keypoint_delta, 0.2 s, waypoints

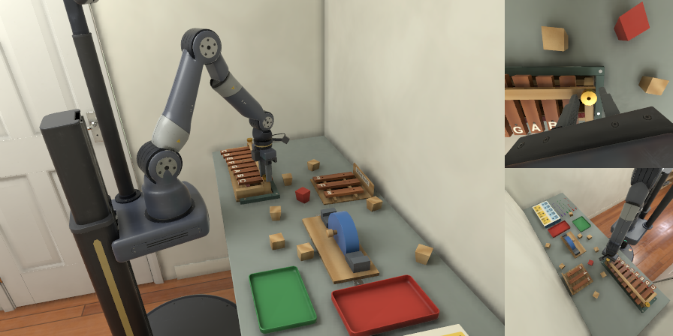R -7 651 1204, 0 100 -1, 44 -1 -90, 40. Base. Camera 737, -4 45 89, 100 9 0

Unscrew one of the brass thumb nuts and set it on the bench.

R501499501526501505471501493 B500500500
